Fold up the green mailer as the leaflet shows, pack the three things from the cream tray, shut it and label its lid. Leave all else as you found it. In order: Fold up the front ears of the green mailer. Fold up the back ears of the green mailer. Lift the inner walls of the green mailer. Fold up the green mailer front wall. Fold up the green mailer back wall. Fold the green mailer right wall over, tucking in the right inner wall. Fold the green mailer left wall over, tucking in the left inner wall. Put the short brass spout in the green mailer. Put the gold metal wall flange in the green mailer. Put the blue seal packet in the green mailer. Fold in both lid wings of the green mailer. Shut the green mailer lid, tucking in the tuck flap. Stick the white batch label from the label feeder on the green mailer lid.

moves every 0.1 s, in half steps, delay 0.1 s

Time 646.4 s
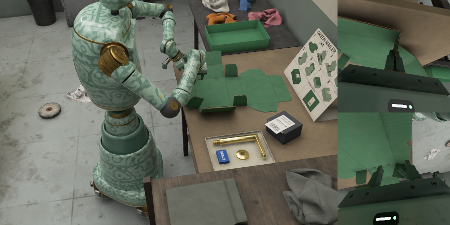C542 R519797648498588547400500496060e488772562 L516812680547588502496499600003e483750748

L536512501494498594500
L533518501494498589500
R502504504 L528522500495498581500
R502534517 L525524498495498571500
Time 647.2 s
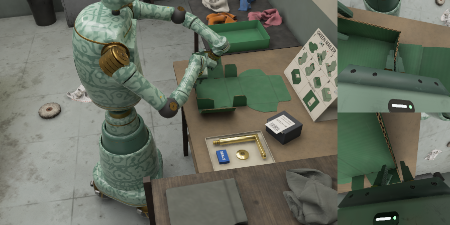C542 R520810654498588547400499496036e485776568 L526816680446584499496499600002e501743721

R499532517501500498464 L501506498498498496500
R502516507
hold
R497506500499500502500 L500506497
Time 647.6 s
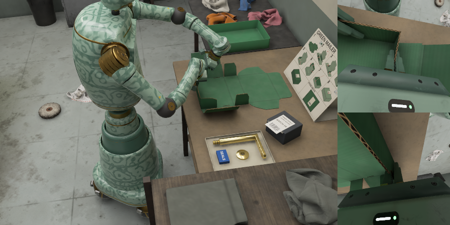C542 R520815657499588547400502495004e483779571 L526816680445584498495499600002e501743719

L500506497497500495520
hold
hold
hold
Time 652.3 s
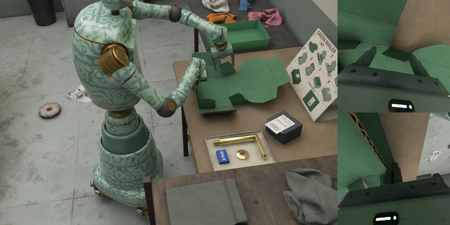C542 R520815658499588547400502494002e483779571 L559807686515599501599485507090e497744731

L441488493497500519500e496482520
L440494494499500520500e496486517
L441502495500500518500e496494515
L445510494499502517500
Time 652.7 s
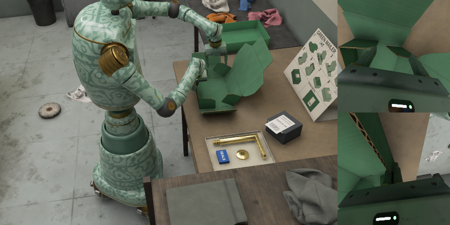C542 R520815658499588547400502494002e483779571 L547804684505600500600495507090e495741736

L450516495
L456520497499500507489
L469520497501500506500
L482516500
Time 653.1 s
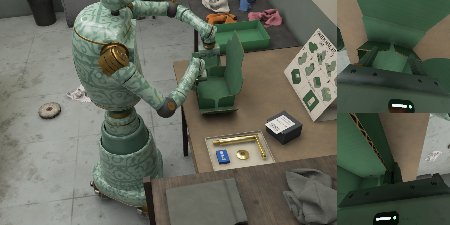C542 R520815658499588547400502494002e483779571 L540806684503600500600498507077e494742739

L487516500
hold
hold
hold
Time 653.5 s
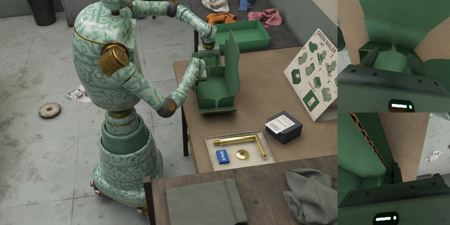C542 R520815658499588547400502494002e483779571 L539806684501600500600499507077e494742739

hold
R501520498499504504519
hold
hold
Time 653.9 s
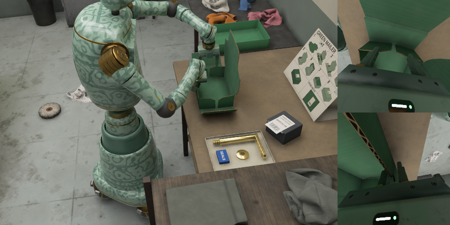C542 R520817657499589546400501495021e482779571 L539806683501600500600499507078e494742739

hold
R501474490500500500500
R503432471500498500500
R508406450499502504500e529464456
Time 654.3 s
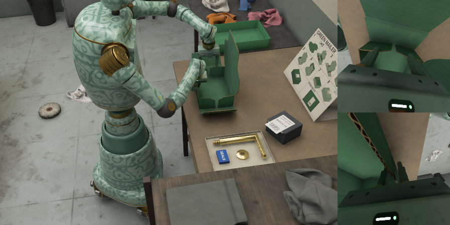C542 R520814656498588547400501495021e483779571 L539806683500600499600500507078e494742739

R514410431498512509500
R523430413494530516500
R533450392492550525500
R537464380492564532500
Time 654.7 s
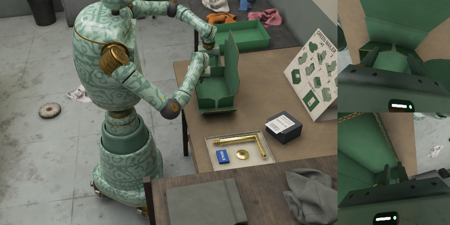C542 R524797640498589545401493510021e488771559 L539806683500600499600500507078e494742739

R538472376492568532500e494456417
R540480377492566532500e488460427
R539490384493564530500
R540498390494560529500
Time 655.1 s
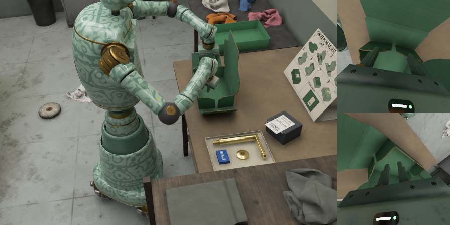C542 R532792612498591540424472559021e486760539 L539806683500600500600500507078e493741739

R540504396495558525500
R540506398496558523500
R539508400495558525500
R539508400495556525500
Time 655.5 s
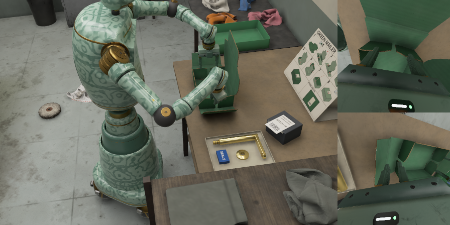C542 R540793593498592539456464582021e483755532 L539806683500600500600500507078e494741739

R539508400495556522500
R530506421496544517500
R515502460498522509500
R504502493499506502500
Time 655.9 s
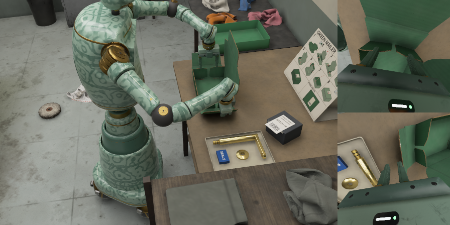C542 R547795575497593537493462592021e482750527 L539806683500600500600500507078e494741739

hold
R499500502
R499520502e496516507
R497558503e491534514
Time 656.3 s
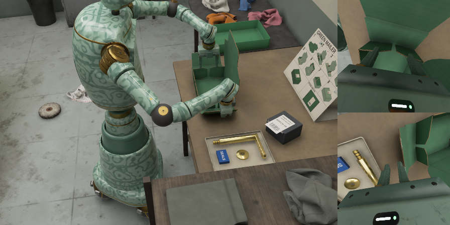C542 R547796575498593537493463593021e482751527 L539806683500600500600500507078e494741739

R495562522
R494528557
R493486583500500500514
R494460586
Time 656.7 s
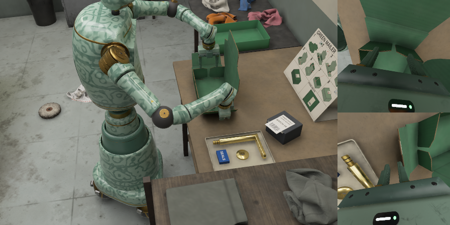C542 R546804583498593537493463593021e482756530 L539806683500600500600500507078e493741739

R493454583500500500532
R493458583
R494474589500498500517
R494494591
